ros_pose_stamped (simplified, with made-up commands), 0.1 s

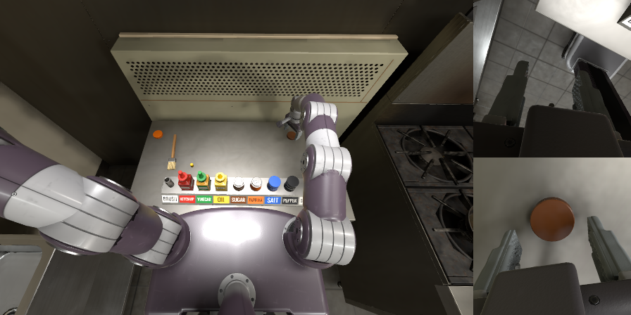R 611 -293 901, 8 -11 -99, -83 -56 0, 73. L 169 456 1073, 0 -1 -100, 26 -97 1, 49. Base. Head 0 60. Camera 9 1 1684, 50 0 -87, 0 -100 0
right_pose: {position: {x: 0.6113, y: -0.2930, z: 0.9009}, orientation: {x: 0.880, y: -0.470, z: 0.060, w: 0.033}}
right_gripper: {position: 0.0726}
left_pose: {position: {x: 0.1691, y: 0.4557, z: 1.0730}, orientation: {x: 0.991, y: 0.131, z: -0.003, w: 0.004}}
left_gripper: {position: 0.0493}
base: {forward: 0.0000, left: 0.0000, turn_left: 0.000}
head: {pan: 0.001, tilt: 1.050}

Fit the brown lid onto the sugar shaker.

right_pose: {position: {x: 0.6144, y: -0.2986, z: 0.8839}, orientation: {x: 0.880, y: -0.470, z: 0.061, w: 0.032}}
left_pose: {position: {x: 0.1692, y: 0.4554, z: 1.0731}, orientation: {x: 0.991, y: 0.131, z: -0.003, w: 0.003}}
